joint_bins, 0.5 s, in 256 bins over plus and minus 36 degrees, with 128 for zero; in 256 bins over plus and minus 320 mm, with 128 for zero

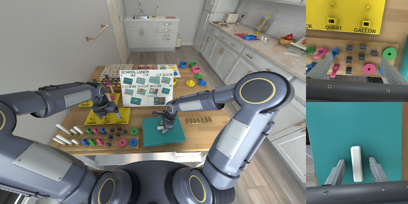R joints -7 30 12 120 -24 37 -58, 370 -77 69, -2 20 -98, 100 10 0, 50. L joints -7 13 -6 110 -22 59 12, 399 250 162, 0 0 -100, 0 -100 0, 100. Torso joints 541. Base. Head -2 49. Camera 51 -2 692, 66 -2 -75, -3 -100 0

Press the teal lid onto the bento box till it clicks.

137 95 141 121 147 166 111 254 128 128 128 128 128 128 128 231 128 128 128 128 128 128
